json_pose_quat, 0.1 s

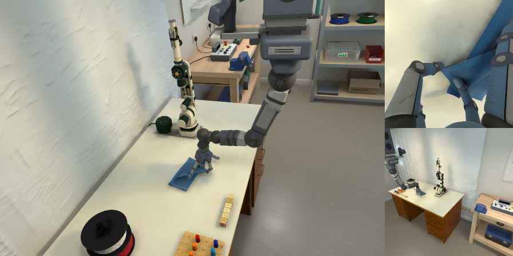R 388 -46 798, 8 -1 -100, 83 -55 7, 32, tips 0 -24 147, 112 0 131, 0 24 146, -113 0 131. Base. Camera 4 1033 1894, 30 -76 -57, -95 -28 -12
{"arm": {"position": [0.388, -0.046, 0.798], "rotation": [0.022, 0.880, 0.474, 0.031], "gripper": 0.032, "thumb": [0.000, -0.024, 0.147], "index": [0.112, 0.000, 0.131], "middle": [0.000, 0.024, 0.146], "ring": [-0.113, 0.000, 0.131]}, "base": [0.000, 0.000, 0.000]}

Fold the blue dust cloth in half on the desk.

{"arm": {"position": [0.391, -0.048, 0.797], "rotation": [0.023, 0.879, 0.474, 0.035], "gripper": 0.024, "thumb": [0.000, -0.019, 0.147], "index": [0.115, 0.000, 0.128], "middle": [0.000, 0.021, 0.147], "ring": [-0.115, 0.000, 0.128]}}
